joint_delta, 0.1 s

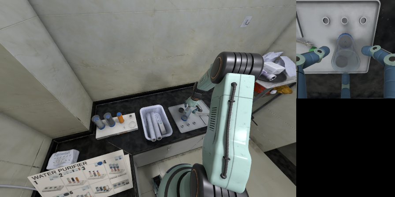R joints 32 41 100 6 35 -96, 426 -274 141, 0 1 -100, 51 86 1, 70, tips 0 -43 146, 38 21 147, -37 21 147. Torso joints 306. Base. Head -16 48. Camera 46 189 827, 65 -18 -74, -27 -96 0

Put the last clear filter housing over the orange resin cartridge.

R500507500501491499499t500500500i500500499m500500499 B500500500
